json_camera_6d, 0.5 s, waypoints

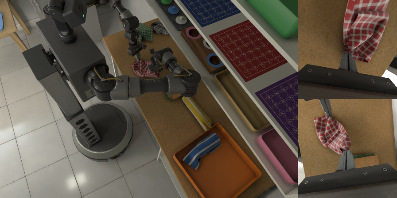R 52 -202 1441, 1 4 100, 83 -56 1, 2. L -73 -288 1596, 19 62 76, -70 63 -33, 2. Base. Camera 2175, 2 -44 -90
{"right": {"position": [0.052, -0.202, 1.441], "rotation": [-0.562, -0.826, 0.038, 0.827, -0.562, 0.010], "gripper": 0.002}, "left": {"position": [-0.073, -0.288, 1.596], "rotation": [0.684, 0.474, -0.554, -0.703, 0.629, -0.331], "gripper": 0.002}, "base": [0.000, 0.000, 0.000]}

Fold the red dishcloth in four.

{"right": {"position": [0.038, -0.214, 1.434], "rotation": [-0.548, -0.836, 0.034, 0.836, -0.547, 0.040], "gripper": 0.000}, "left": {"position": [-0.080, -0.326, 1.561], "rotation": [0.617, 0.520, -0.591, -0.761, 0.584, -0.282], "gripper": 0.000}, "base": [0.000, 0.000, 0.000]}
